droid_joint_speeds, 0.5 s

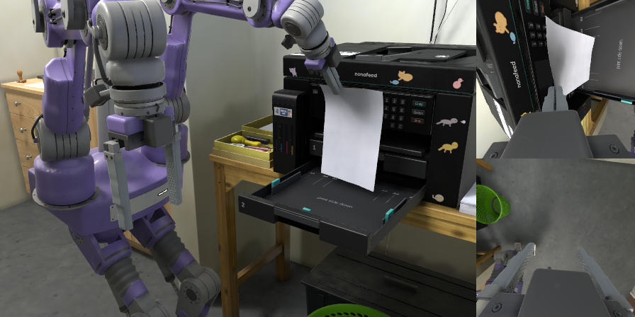R joints 21 25 77 4 81 -22, 505 -379 979, 0 0 -100, 0 -100 0, 80. L joints -8 9 86 -43 86 10, 459 271 1028, 4 66 -75, -4 -75 -66, 2. Torso joints 222. Camera 952 -736 1251, -59 73 -34, 78 62 -4

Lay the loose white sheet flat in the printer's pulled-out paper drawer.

[0.00, 0.00, 0.00, 0.00, 0.00, 0.00, 0.00, -0.17, 0.10, 0.21, 0.01, 0.13, 0.13, 1.00, 0.000]
